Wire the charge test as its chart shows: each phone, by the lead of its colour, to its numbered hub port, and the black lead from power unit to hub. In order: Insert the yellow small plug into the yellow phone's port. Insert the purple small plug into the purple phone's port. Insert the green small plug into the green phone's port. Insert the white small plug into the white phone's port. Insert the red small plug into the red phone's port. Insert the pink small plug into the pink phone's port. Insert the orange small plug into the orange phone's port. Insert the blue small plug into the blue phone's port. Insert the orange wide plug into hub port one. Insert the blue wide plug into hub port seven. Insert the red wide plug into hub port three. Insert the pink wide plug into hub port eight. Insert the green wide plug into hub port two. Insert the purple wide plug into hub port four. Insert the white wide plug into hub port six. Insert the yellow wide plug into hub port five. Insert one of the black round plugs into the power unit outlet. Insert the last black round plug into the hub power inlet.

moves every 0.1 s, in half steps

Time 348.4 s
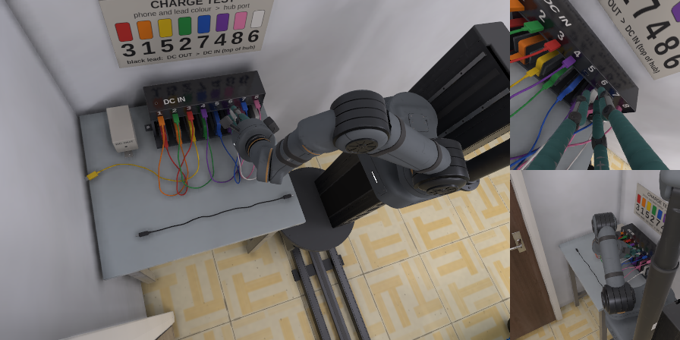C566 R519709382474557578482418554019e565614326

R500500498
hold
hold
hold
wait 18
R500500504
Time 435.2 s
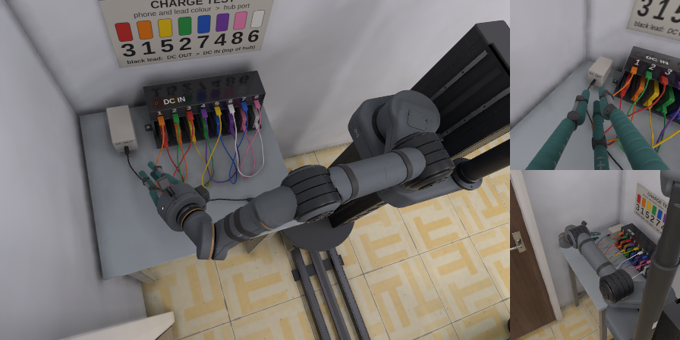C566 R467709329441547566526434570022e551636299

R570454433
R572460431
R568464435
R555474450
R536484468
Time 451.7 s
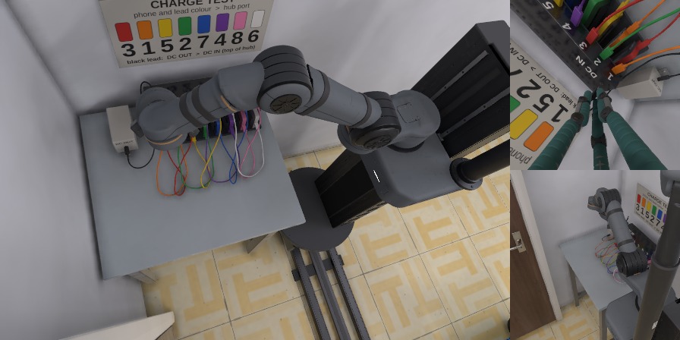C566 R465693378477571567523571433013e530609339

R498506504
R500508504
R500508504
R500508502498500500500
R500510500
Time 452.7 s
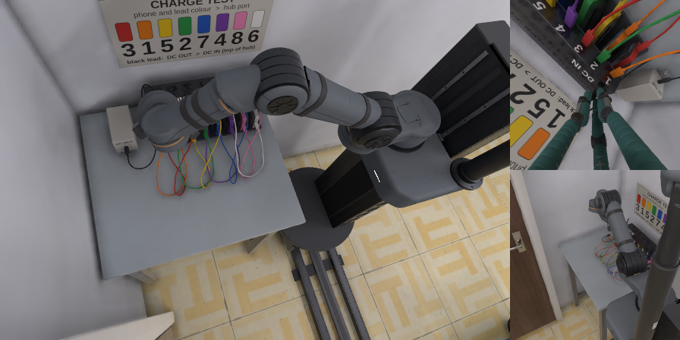C566 R465697379476570567523571433013e529611339

R500516500
R500518500
R500522502
R500524502
R498524502
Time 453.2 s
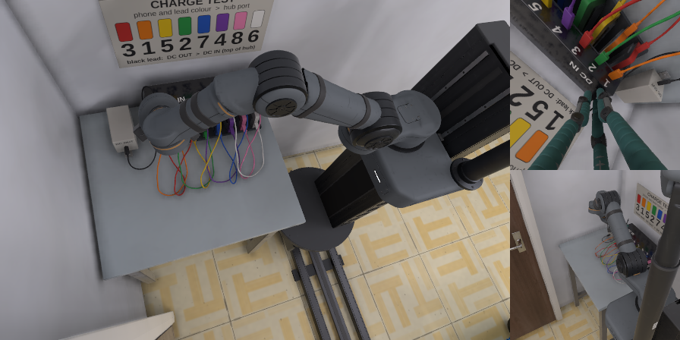C566 R465699379476570568522572434013e528612339

R500524502
R498502500498500498500
hold
hold
hold
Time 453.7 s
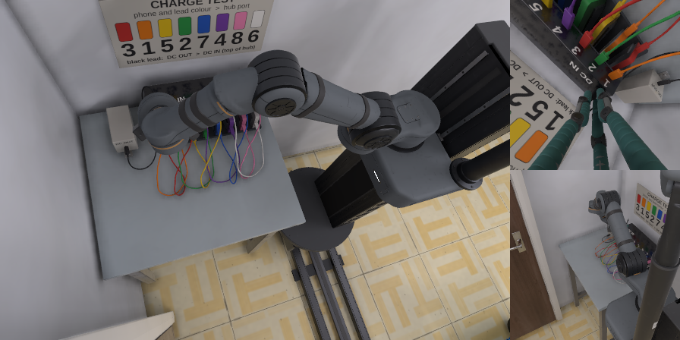C566 R465699379477570567522571434013e528612339

hold
hold
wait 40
R500504500498500500510
R500504500498500500509
hold
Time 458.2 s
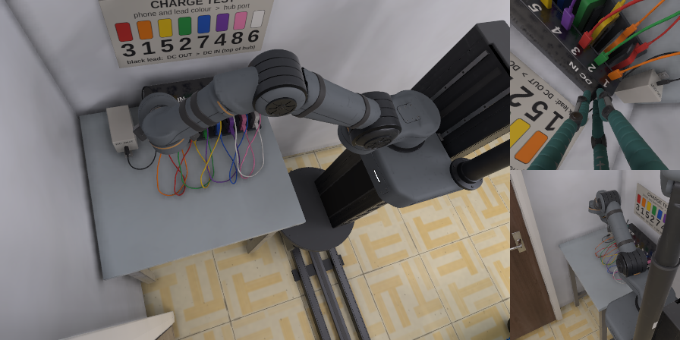C566 R465699379476571567522571433020e528612339

hold
R502494494
R507478482
R512456463
R517436449
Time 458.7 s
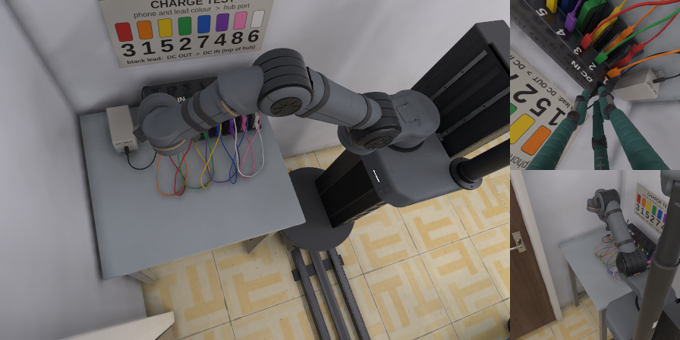C566 R466696376477571567522571433022e531608337

R518426443
R518426447
R517434455
R512450467
R507470480
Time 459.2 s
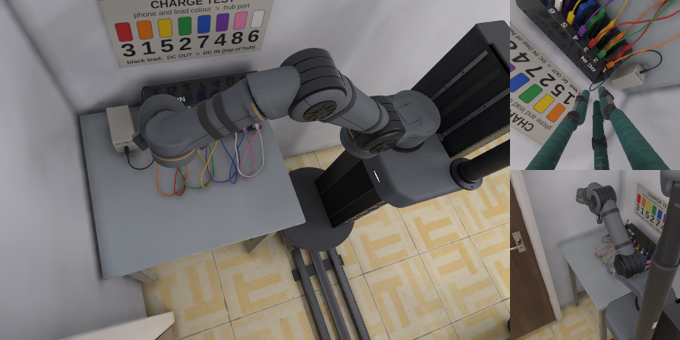C566 R470677363476571566522570433022e539600330

R501490492
hold
hold
R500500500
hold
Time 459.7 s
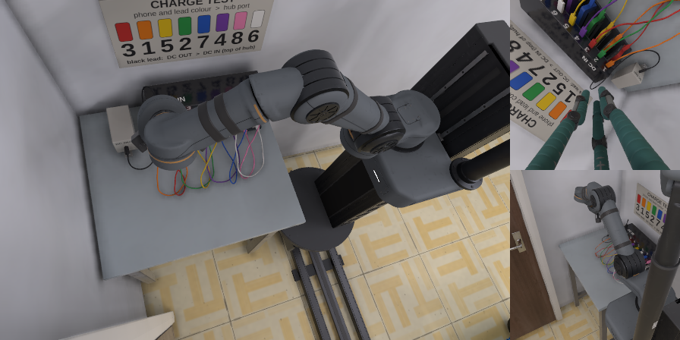C566 R471675361477571567522571433022e540600329

hold
hold
hold
hold
hold
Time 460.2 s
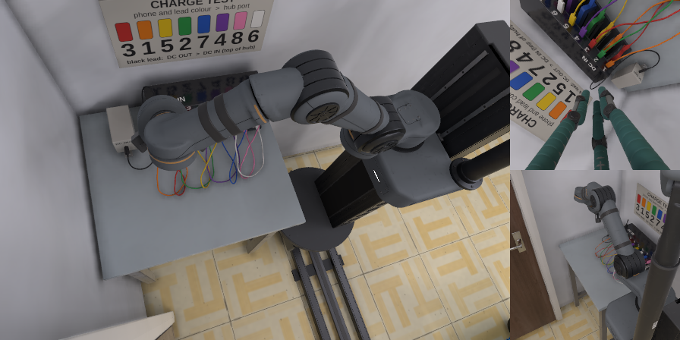C566 R471675361477571567522571433022e540600329

done
